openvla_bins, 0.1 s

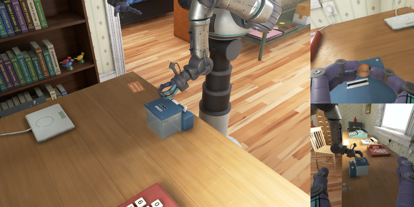R -107 -351 1005, 37 58 -73, -92 12 -37, 83, tips 0 -50 96, 8 49 97, -8 49 97. L 15 -26 831, -79 60 -13, -37 -31 88, 13, tips 0 14 84, 8 -9 85, -8 -11 85. Camera 590, -5 -82 -58

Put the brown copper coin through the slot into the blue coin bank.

128 128 128 128 128 128 255 128 128 128 128 128 128 128 128 128 129 132 128 125 117 134 0 128 128 128 128 128 128 128 128 128
